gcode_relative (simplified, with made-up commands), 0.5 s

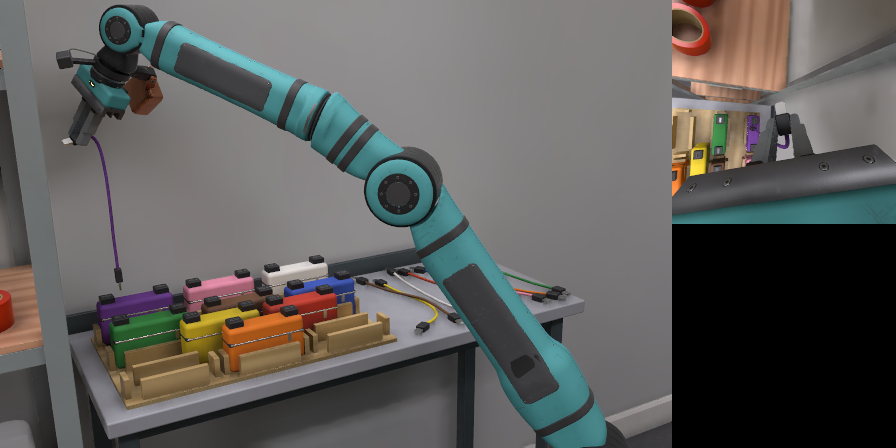R 872 461 438, 48 28 -83, 87 -2 50, 19. Base. Camera -441 1145 645, 67 -69 -27, -72 -69 -3

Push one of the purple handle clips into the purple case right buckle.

G91 G1 X-3.8 Y-5.2 Z-19.6 A-1.5 B0.3 C3.7 S0.2
